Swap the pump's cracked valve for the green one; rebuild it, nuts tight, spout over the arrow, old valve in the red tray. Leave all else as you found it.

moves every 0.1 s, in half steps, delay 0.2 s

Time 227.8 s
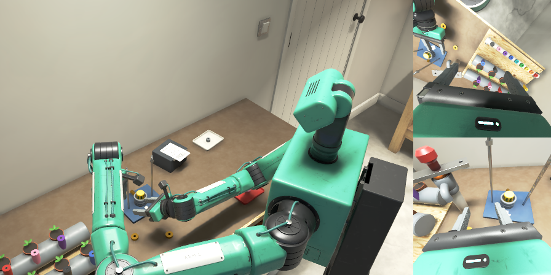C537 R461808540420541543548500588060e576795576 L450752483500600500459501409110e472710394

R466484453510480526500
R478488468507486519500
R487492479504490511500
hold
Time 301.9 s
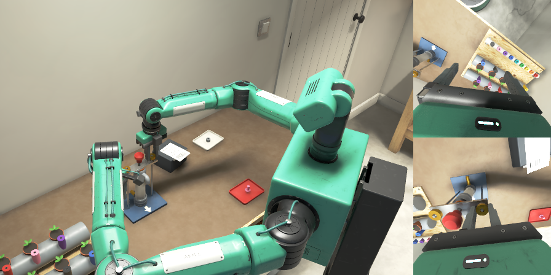C537 R471780580499600500586501552028e558729617 L451752483500600500459500409110e472710393

R502498499501614502500e496508495
R502498499501616502500
R502498499501614502500
R502498499501614502500
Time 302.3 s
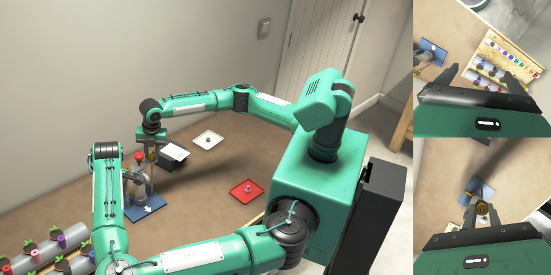C537 R472780580499600499596500471028e558732617 L451752483500600500459500409110e472710394

R502498499501614502500
R502498499500614500500e495510493
R502498499502614499500
R502498499503614501500
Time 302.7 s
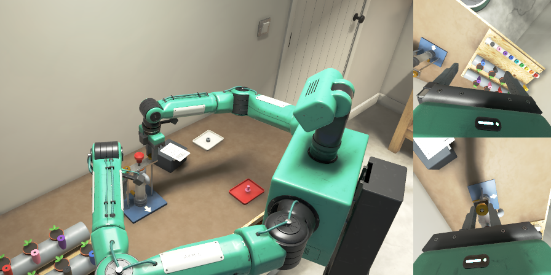C537 R472780580499600499544499410028e558735616 L451752483500600500459500409110e472710394

R502498499503616501500
R502498499501616502500e497514493
R502498499501614502500
R502498499502612499500
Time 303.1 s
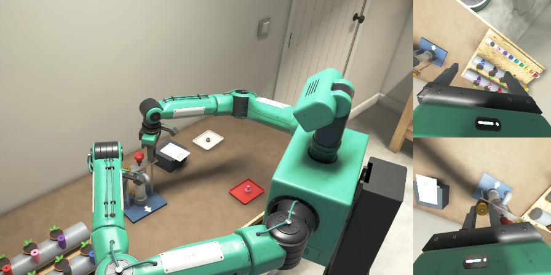C537 R472780580499600499462499408028e558738615 L450752483500600500459500409110e472710394

R501498497500614500500
R501498497501614502500e496518489
R501498497502614499500
R501498497500614500500
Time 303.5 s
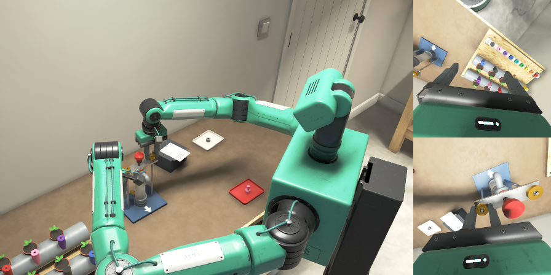C537 R472780580499600499406499466028e558742614 L451752483500600500459500409110e472710394

R501498497501602502500e496516489
R501498497500584500500
R501498497500556500500
R501498497501526502500
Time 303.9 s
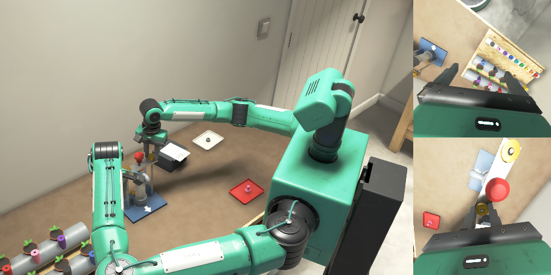C537 R472780580499600500409500541028e558746612 L451752483500600500459500409110e472710394

hold
hold
R501498497500498500510
R501498497500498500509
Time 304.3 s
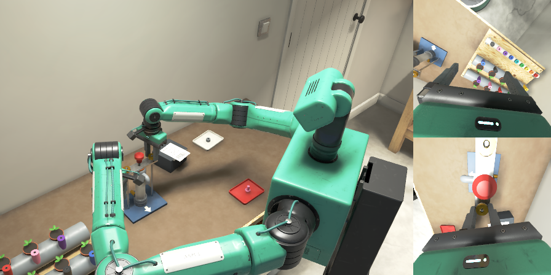C537 R472780580499600500418500557028e558746611 L451752483500600500459500409110e472710394

hold
hold
R503498501501492502500
R503498501500454500500
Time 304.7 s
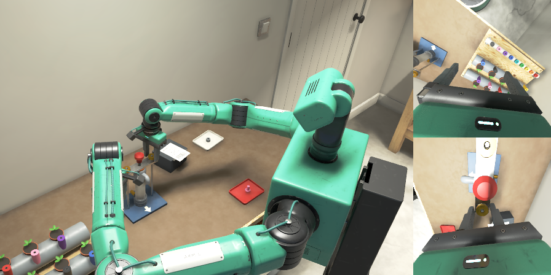C537 R471780580500600500418500557037e557746611 L450752483500600500459500409110e472710393

R503498501500412500500
R503498501500390500500e497476510
R504498500500386500500
R503498501500386500500
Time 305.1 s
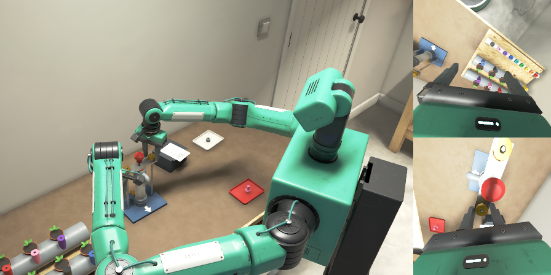C537 R471780580499600500400499507037e558744613 L450752483500600500459500409110e472710393

R504498500499386498500
R503498501499386498500e495478504
R502498499499386498500
R502498499498386501500
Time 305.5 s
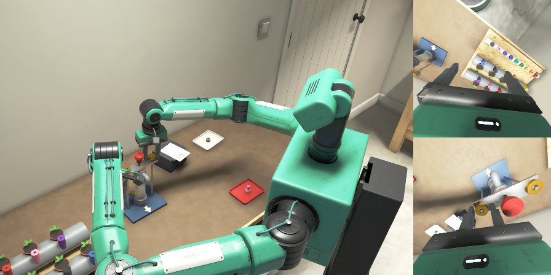C537 R471780580499600500421499439037e558739614 L450752483500600500459500409110e472710393

R502498499498386501500
R504498500500386500500e497482503
R503498501500386500500
R503498501500386500500
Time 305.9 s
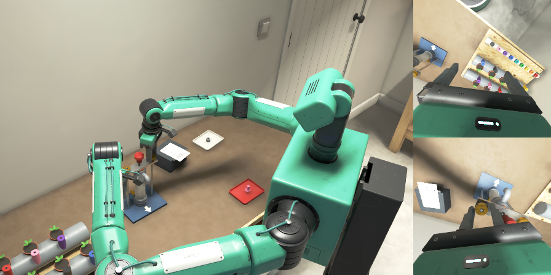C537 R471780580499600500503500400037e558736616 L450752483500600500459500409110e472710393

R503498501500386500500
R503498501500386500500e494484500
R502498499500386500500
R502498499500384500500
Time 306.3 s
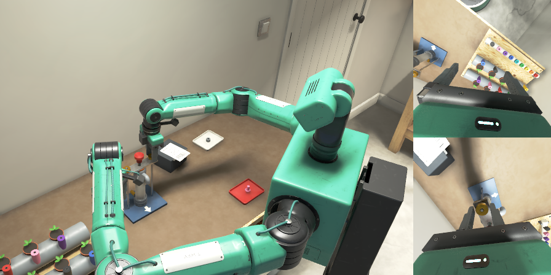C537 R471780580499600500568500427037e558733617 L450752483500600500459500409110e472710393

R504498499500386500500
R503498501500386500500
R503498501500386500500e496482501
R502498499500386500500
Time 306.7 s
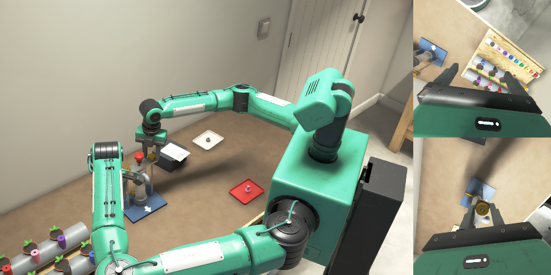C537 R471780580499600500600501501037e558731617 L450752483500600500459500409110e472710393

R502496499500386500500
R504498499500384500500
R503498501500390500500
R503498501500408500500
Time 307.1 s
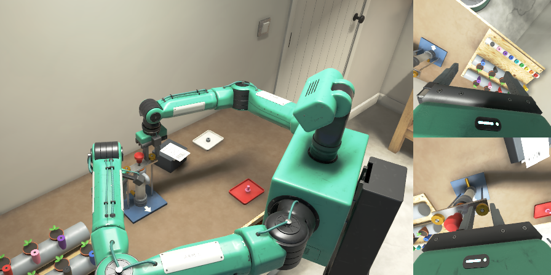C537 R471780580499600500557501582037e558728618 L450752483500600500459500409110e472710393

R502498499500430500500
R502498499500460500500
hold
hold
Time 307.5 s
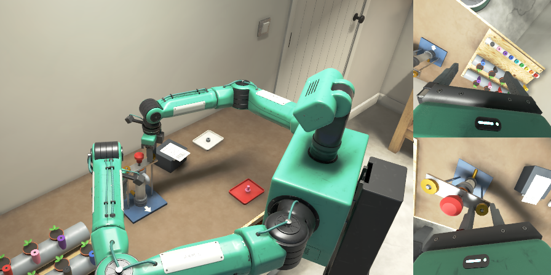C537 R471780580499600500509500600037e558727618 L450752483500600500459500409110e472710393

R504498500500500500463
hold
hold
hold
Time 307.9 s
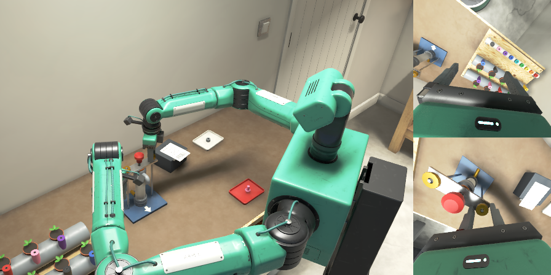C537 R471780580499600500507500600029e558727618 L450752483500600500459500409110e472710393

R502498499500508500500e494496496
R502500499500548500500e494496496
R502500499500588500500
R502500499500610500500
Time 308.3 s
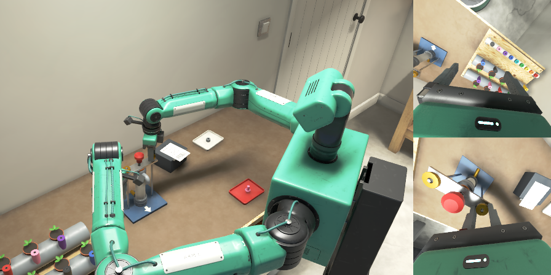C537 R471780580499600500521500598028e558727618 L451752483500600500459500409110e472710393

R502500499500612500500
R502500499501614502500
R502500499501614502500e499510496
R502500499500614500500
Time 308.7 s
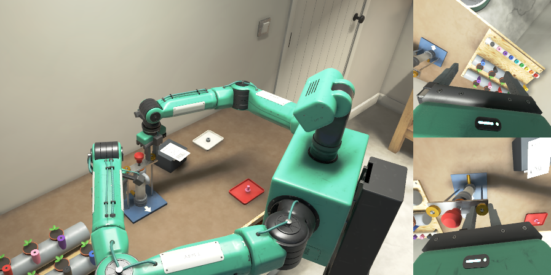C537 R471780580500600500579501561028e558729617 L451752483500600500459500409110e472710394

R502500499500614500500
R502500499501614502500
R502500499501616502500e495512493
R502500499501614502500
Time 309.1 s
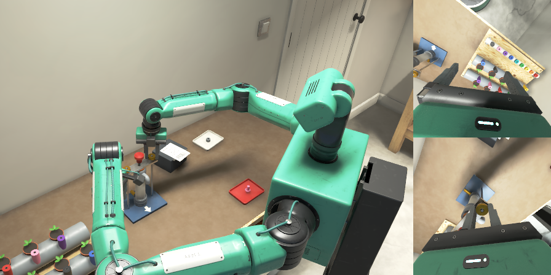C537 R472780580499600499598500482028e558732617 L451752483500600500459500409110e472710394

R502500499501614502500
R502500499500614500500e495512493
R502500499500614500500
R502500499503614501500
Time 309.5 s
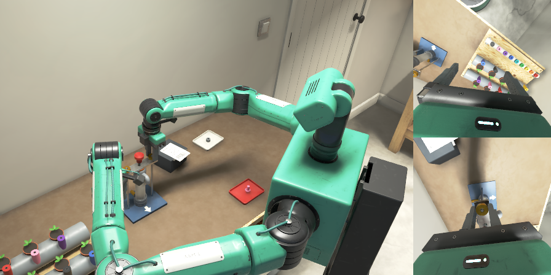C537 R472780580499600499552500415028e558734616 L451752483500600500459500409110e472710394

R502500499503614501500
R502498499500614500500e494514491
R502498499500614500500
R502498499501614502500
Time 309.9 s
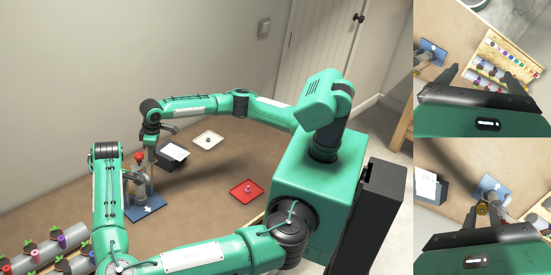C537 R472780580499600499472499404028e558738615 L451752483500600500459500409110e472710394

R502498499503614501500
R502498499502614499500e493514488
R501498497500614500500
R501498497500614500500
